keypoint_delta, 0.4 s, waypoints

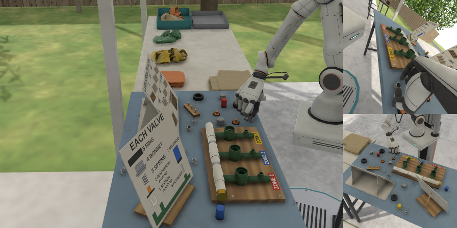R 368 856 1399, -4 100 -5, -61 -6 -79, 15, tips 24 41 154, 25 93 156, 9 62 105, -14 57 94, -30 55 85. Base. Camera 1723, -1 51 86, 100 1 0

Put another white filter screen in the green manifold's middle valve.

R500500500494499492506501508t500507500i501492500m500500500r500500499l500501500
